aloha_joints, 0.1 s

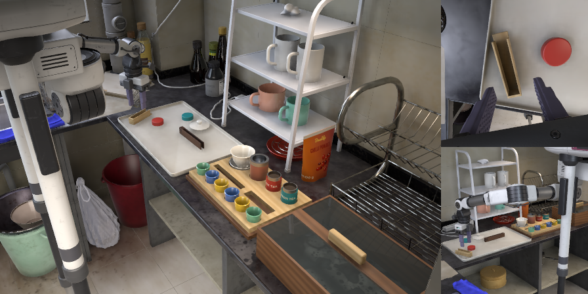R joints -97 98 107 87 -100 -74 -13, 562 467 79, 0 -1 -100, 43 -90 1, 52. Torso joints 638. Base. Camera 14 -985 784, 46 72 -51, 84 -54 -1
[-1.692, 1.711, 1.867, 1.519, -1.739, -1.287, -0.223, 0.47, 0.638, 0.000, 0.000, 0.000]

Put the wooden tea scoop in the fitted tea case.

[-1.678, 1.687, 1.892, 1.482, -1.721, -1.262, -0.202, 0.48, 0.637, 0.000, 0.000, 0.000]
